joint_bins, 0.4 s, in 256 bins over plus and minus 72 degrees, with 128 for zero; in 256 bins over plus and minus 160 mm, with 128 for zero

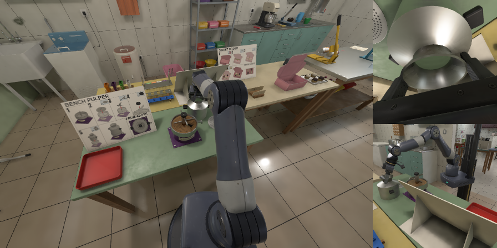R joints -12 53 51 -9 53 -160, 734 110 140, 41 -4 -91, 9 100 0, 93. Torso joints 431. Camera 21 158 675, 66 3 -75, 5 -100 0

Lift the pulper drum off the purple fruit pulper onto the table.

128 129 128 128 127 128 185 128
